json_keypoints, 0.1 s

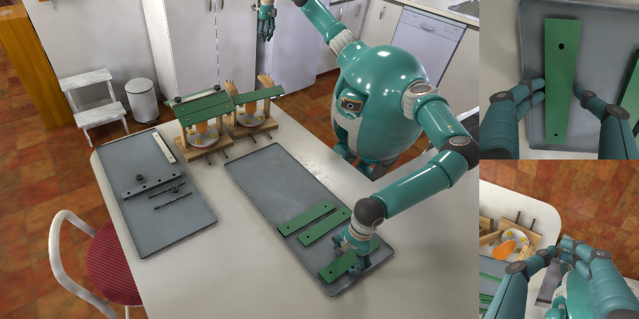R 343 -397 316, 0 0 -100, -85 -53 0, 3, tips 0 -11 145, 12 10 147, -12 10 146. L 491 545 22, 1 1 -100, 21 -98 -1, 45, tips 0 31 146, 12 -30 147, -12 -31 147. Base. Camera 953 853 874, -26 -68 -69, -93 36 0
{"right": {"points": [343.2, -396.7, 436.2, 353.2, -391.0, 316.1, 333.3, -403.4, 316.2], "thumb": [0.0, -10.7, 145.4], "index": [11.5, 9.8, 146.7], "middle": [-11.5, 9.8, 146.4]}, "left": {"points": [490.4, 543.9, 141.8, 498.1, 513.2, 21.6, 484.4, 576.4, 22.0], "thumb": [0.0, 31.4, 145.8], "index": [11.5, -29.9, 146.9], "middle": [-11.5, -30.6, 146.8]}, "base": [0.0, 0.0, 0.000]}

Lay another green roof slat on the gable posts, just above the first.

{"right": {"points": [343.7, -396.2, 436.3, 353.8, -390.5, 316.3, 333.6, -403.0, 316.4], "thumb": [0.0, -11.0, 145.0], "index": [11.5, 10.0, 146.7], "middle": [-11.5, 9.9, 146.3]}, "left": {"points": [490.4, 544.4, 138.4, 495.9, 522.7, 18.3, 486.2, 567.4, 18.5], "thumb": [0.0, 25.4, 145.8], "index": [11.5, -23.9, 147.0], "middle": [-11.5, -26.4, 146.8]}, "base": [0.0, -0.1, 0.000]}
